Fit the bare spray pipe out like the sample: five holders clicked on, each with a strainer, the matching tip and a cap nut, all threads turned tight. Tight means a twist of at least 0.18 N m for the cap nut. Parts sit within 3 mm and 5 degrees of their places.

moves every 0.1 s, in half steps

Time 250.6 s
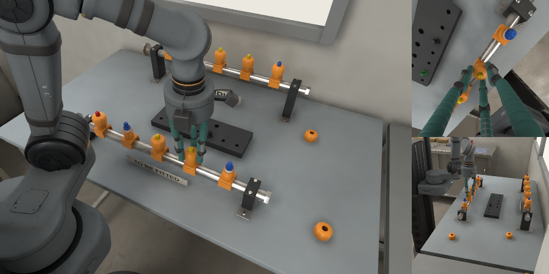C545 R493622360499600500569501428036e439527350

R502500500500596500500
R502500500500574498500
R502500500500546498500
R502500500500522500500
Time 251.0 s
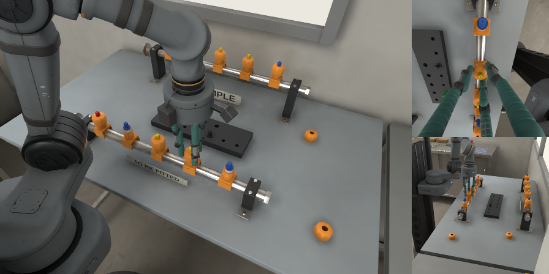C545 R493622360500600500528500404036e439527350

hold
hold
R502500500500500498510
hold
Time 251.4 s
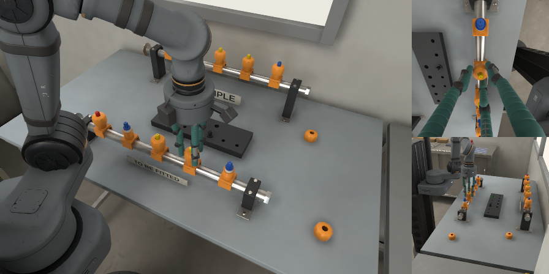C545 R494622359500600500526500403041e439527350

hold
hold
R498500500500496500500
R500500500500478500500
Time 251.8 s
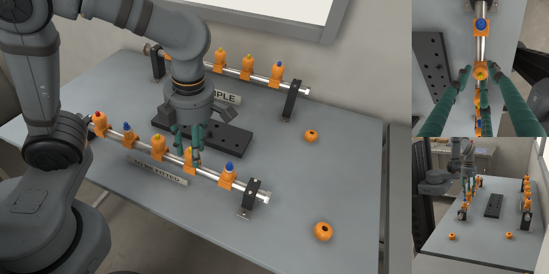C545 R494622359500600500530500404046e439527350

R500500500500456500500
R500500500500430500500
R500500500500408500500
R500500500500398500500
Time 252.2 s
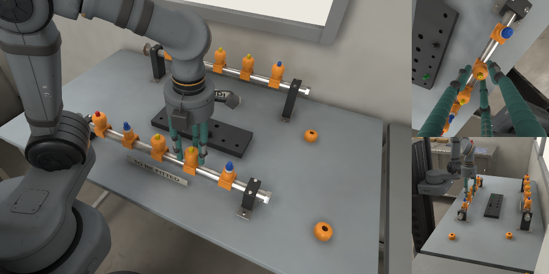C545 R494622359500600500577500437046e439527350

R500500500500398500500
R500500500500398498500
R500500500500398498500
R500500500500396500500
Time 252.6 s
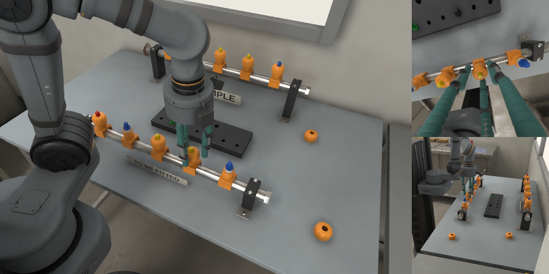C545 R493622360500600500599500510046e439527349

R500500500500396500500
R500500500500398500500
R500500500500398500500e502502502
R500500500500396500500
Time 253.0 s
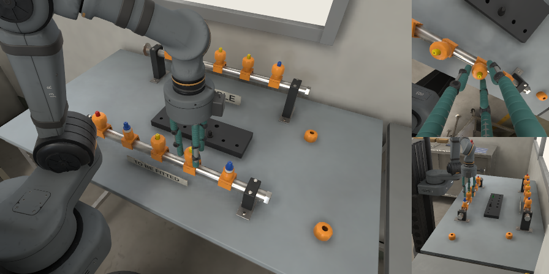C545 R494622360500600500562500578046e439527349

R500500500500398500500
R502500498500398500500
R500500500500396500500
R500500500500398500500
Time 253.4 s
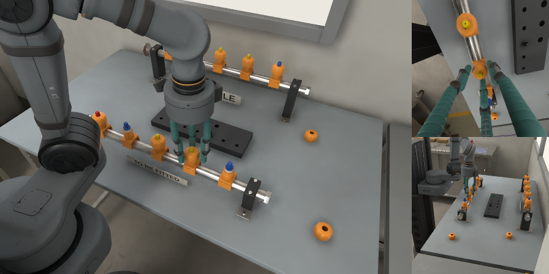C545 R494622360500600500488500599046e440526348

R500502500500398500500
R500500500500396500500
R500500500500396500500
R498500500500398500500
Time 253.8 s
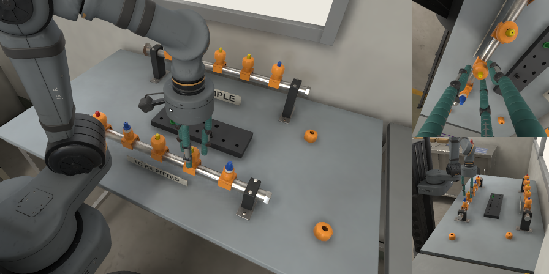C545 R494622359500600500421500562046e440526346

R500500500500398500500e504500497
R500500500500396500500
R500500500500398500500
R500500500500398500500
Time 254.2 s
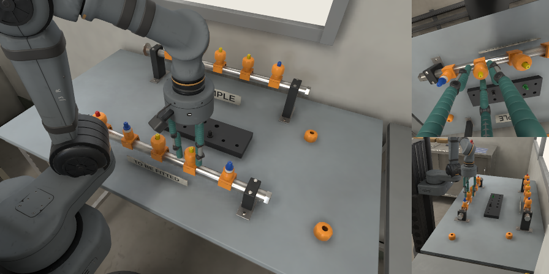C545 R494622359500600500401500487046e441526345

R500500500500402500500
R500500500500426500500
R500500500500452500500
R500500500500478500500
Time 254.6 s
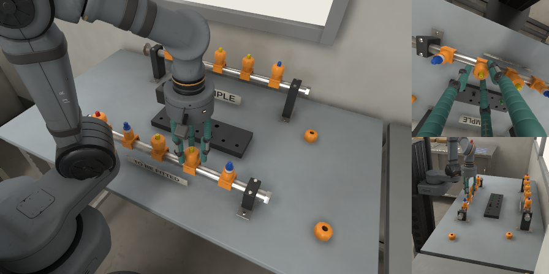C545 R494622359500600500419500442046e441526342

hold
hold
R500500500500500500487
hold
hold
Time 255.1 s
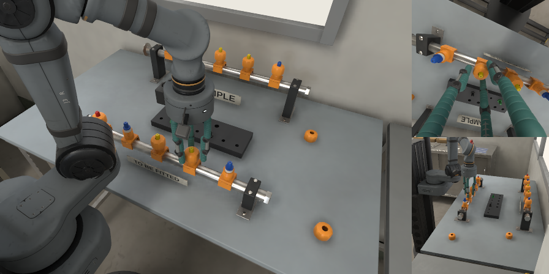C545 R494622360500600500419500441042e441526342

hold
hold
hold
R502500500500504500497
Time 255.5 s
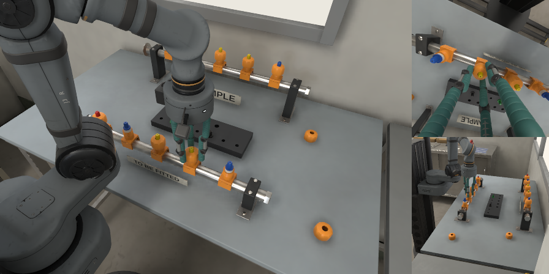C545 R493622360500600500419500441036e441526342

R502500500500522500500
R502500500500546500500
R502500500500574500500
R502500500500594500500
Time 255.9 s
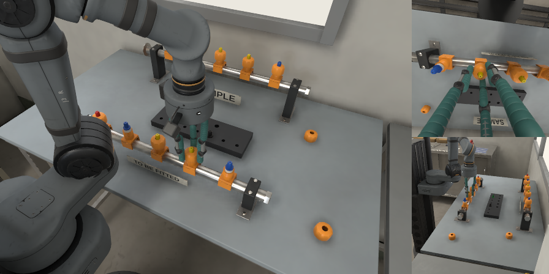C545 R493622360500600500404500472036e441526344

R502500500500602500500
R502500500500604500500
R502500500500606500500
R502500500500606498500
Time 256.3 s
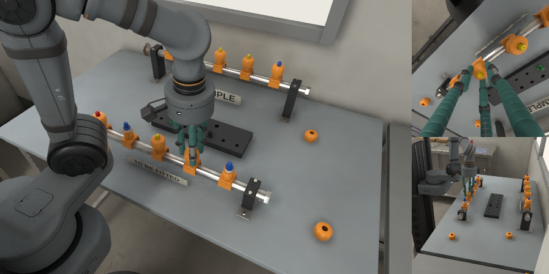C545 R493622359499600500413499549036e441526346

R502500500500604498500
R502500500500604500500
R502500500500606500500
R502500500500606498500
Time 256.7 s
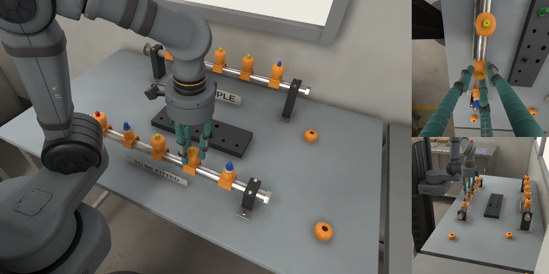C545 R493622360499600500475500597036e441526347

R502500500500604498500
R502500500500604498500
R502500500500606498500
R502500500500604498500
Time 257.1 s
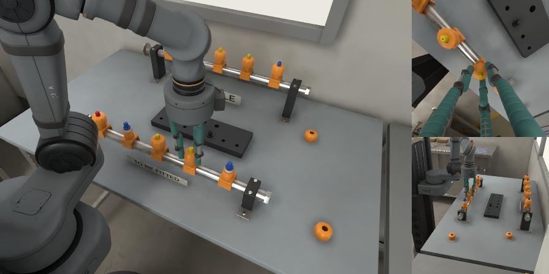C545 R493622360499600500552500585036e440526348

R502500500500604500500
R502500500500604500500
R502500500500606498500
R502500500500606498500
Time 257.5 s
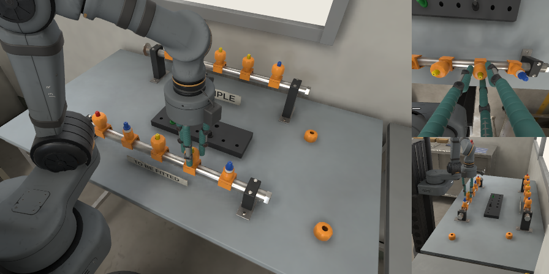C545 R493622360499600500598501522036e440527349

R502500500500604498500
R502500500500598500500
R502500500500576500500
R502500500500552500500
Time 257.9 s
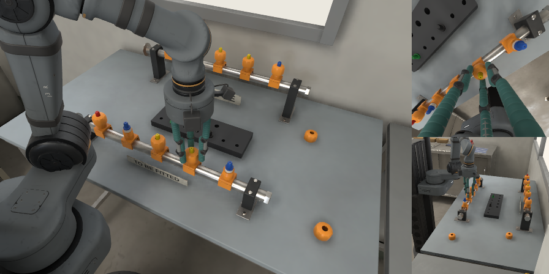C545 R493622360500600500589500455037e439527350

R502500500500530498500
R502500500500516498500
R502500500500508500505
hold
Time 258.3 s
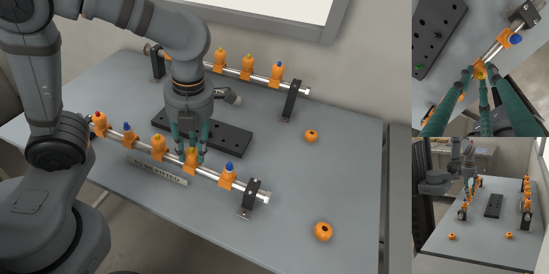C545 R493622360500600500583500445037e439527350

hold
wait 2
R502500500500504498511
hold
hold
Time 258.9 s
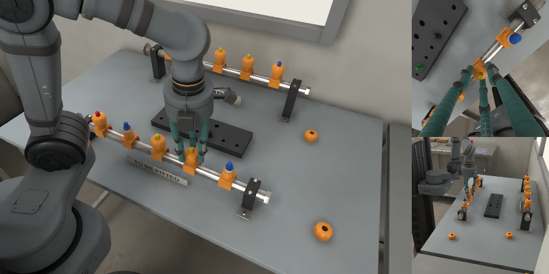C545 R494622359500600500583500444040e439527350

hold
hold
hold
R500494500
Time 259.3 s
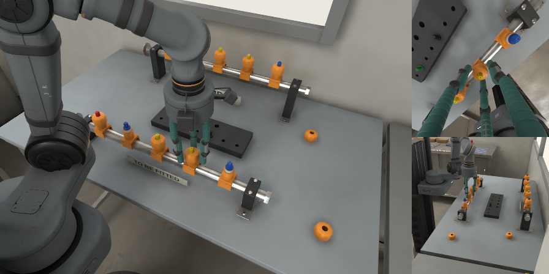C545 R494622359501600500582499443048e439527350

R500484500
R504466497500496500500
R513448494500488502500
R536448482500470502500
